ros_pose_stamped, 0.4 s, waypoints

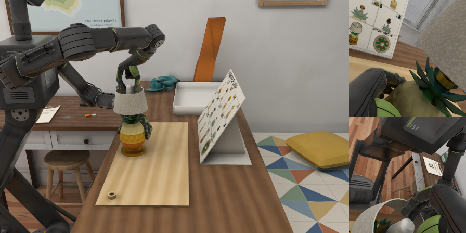R 418 -116 274, 0 1 -100, -83 56 0, 35, tips 15 22 124, 24 71 125, 7 72 125, -10 40 66, -21 39 60. L 422 -108 88, -24 -91 -34, -97 26 0, 96, tips 15 9 124, 22 -102 125, 4 -101 126, -12 -100 122, -28 -96 106. Base. Camera 458 -1341 650, 10 92 -38, 99 -11 -1
right_pose: {position: {x: 0.4183, y: -0.1163, z: 0.2737}, orientation: {x: -0.470, y: 0.883, z: 0.004, w: 0.004}}
right_gripper: {position: 0.0348}
right_thumb: {thumb_x: 0.0151, thumb_y: 0.0219, thumb_z: 0.1240}
right_index: {index_x: 0.0238, index_y: 0.0712, index_z: 0.1251}
right_middle: {middle_x: 0.0066, middle_y: 0.0722, middle_z: 0.1248}
right_ring: {ring_x: -0.0100, ring_y: 0.0398, ring_z: 0.0662}
right_little: {little_x: -0.0213, little_y: 0.0389, little_z: 0.0597}
left_pose: {position: {x: 0.4220, y: -0.1080, z: 0.0885}, orientation: {x: 0.499, y: -0.649, z: 0.349, w: 0.457}}
left_gripper: {position: 0.0960}
left_thumb: {thumb_x: 0.0147, thumb_y: 0.0094, thumb_z: 0.1238}
left_index: {index_x: 0.0216, index_y: -0.1019, index_z: 0.1255}
left_middle: {middle_x: 0.0043, middle_y: -0.1012, middle_z: 0.1257}
left_ring: {ring_x: -0.0123, ring_y: -0.0998, ring_z: 0.1223}
left_little: {little_x: -0.0280, little_y: -0.0964, little_z: 0.1065}
base: {forward: 0.0000, left: 0.0000, turn_left: 0.000}

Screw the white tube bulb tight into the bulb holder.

right_pose: {position: {x: 0.4176, y: -0.1171, z: 0.2734}, orientation: {x: -0.814, y: 0.581, z: 0.000, w: 0.001}}
right_gripper: {position: 0.0349}
right_thumb: {thumb_x: 0.0148, thumb_y: 0.0214, thumb_z: 0.1238}
right_index: {index_x: 0.0238, index_y: 0.0716, index_z: 0.1251}
right_middle: {middle_x: 0.0066, middle_y: 0.0717, middle_z: 0.1248}
right_ring: {ring_x: -0.0101, ring_y: 0.0400, ring_z: 0.0655}
right_little: {little_x: -0.0210, little_y: 0.0388, little_z: 0.0597}
left_pose: {position: {x: 0.4218, y: -0.1089, z: 0.0879}, orientation: {x: 0.499, y: -0.649, z: 0.349, w: 0.456}}
left_gripper: {position: 0.0810}
left_thumb: {thumb_x: 0.0126, thumb_y: -0.0043, thumb_z: 0.1270}
left_index: {index_x: 0.0214, index_y: -0.0985, index_z: 0.1270}
left_middle: {middle_x: 0.0043, middle_y: -0.0925, middle_z: 0.1262}
left_ring: {ring_x: -0.0122, ring_y: -0.0977, ring_z: 0.1227}
left_little: {little_x: -0.0280, little_y: -0.0963, little_z: 0.1065}
base: {forward: 0.0001, left: 0.0000, turn_left: 0.000}
